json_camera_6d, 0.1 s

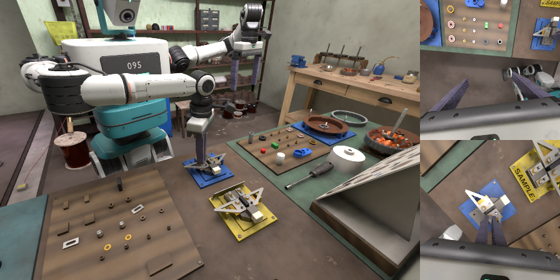R -30 64 667, -2 85 52, -27 49 -83, 10. L 148 -241 839, -2 85 52, -74 34 -59, 128. Base. Camera 444, 2 -85 -52
{"right": {"position": [-0.030, 0.064, 0.667], "rotation": [0.963, 0.159, -0.218, -0.268, 0.494, -0.827], "gripper": 0.010}, "left": {"position": [0.148, -0.241, 0.839], "rotation": [0.677, 0.396, -0.621, -0.736, 0.336, -0.588], "gripper": 0.128}, "base": [0.000, 0.000, 0.000]}

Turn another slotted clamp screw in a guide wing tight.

{"right": {"position": [-0.028, 0.063, 0.670], "rotation": [0.739, 0.364, -0.566, -0.673, 0.370, -0.640], "gripper": 0.007}, "left": {"position": [0.148, -0.241, 0.839], "rotation": [0.676, 0.396, -0.621, -0.736, 0.336, -0.588], "gripper": 0.128}, "base": [0.000, 0.000, 0.000]}
